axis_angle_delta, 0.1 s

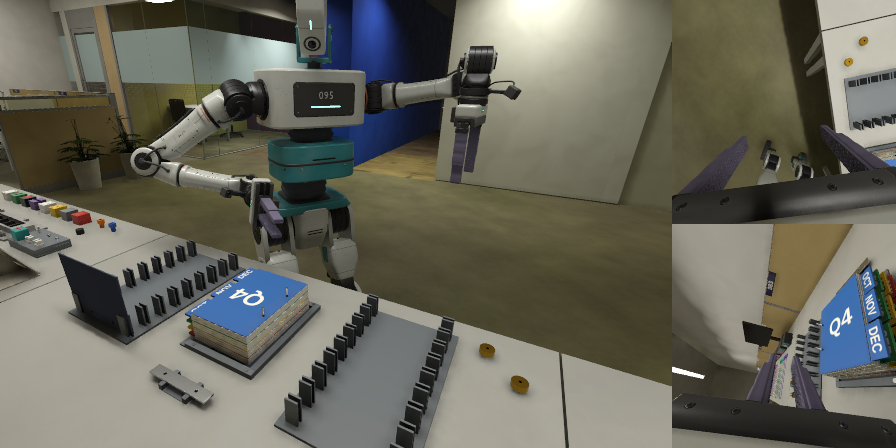R 393 -259 192, 99 -6 -10, -10 -12 -99, 27. L 520 200 301, 0 0 -100, 49 -87 0, 128. Base. Camera 1130 -510 512, -81 45 -38, 48 87 1

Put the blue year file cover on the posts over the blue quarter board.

right position: 3.8 -2.0 2.1; rotation: -0.93 0.12 0.35 8.7
left position: 0.0 0.0 0.0
base: 0.0 0.0 0.0
